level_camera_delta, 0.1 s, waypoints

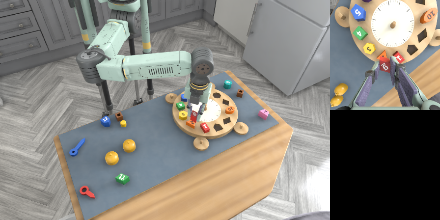R 113 724 613, 0 100 0, 94 0 -34, 25. Base. Camera 838, 0 75 66, 100 0 0

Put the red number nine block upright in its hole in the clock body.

R576501564500493499491 B499500500
